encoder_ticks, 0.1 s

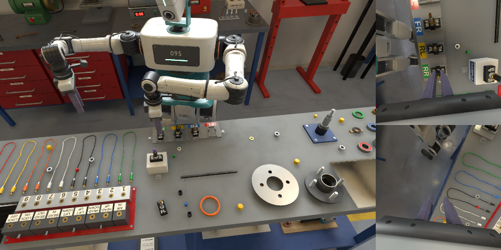R joints 83 82 -63 115 98 -109 96, 359 -403 142, 0 0 -100, 88 48 0, 34. L joints 91 6 -87 98 -89 93 -162, 369 -48 59, 0 0 -100, 96 28 0, 13. Torso joints 352. Base. Camera 1007 204 797, -67 -13 -73, -16 99 -3
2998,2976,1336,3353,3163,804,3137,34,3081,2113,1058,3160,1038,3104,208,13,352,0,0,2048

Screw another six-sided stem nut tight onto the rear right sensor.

2998,2976,1336,3353,3163,804,3137,34,3081,2113,1058,3160,1038,3104,210,0,352,0,0,2048
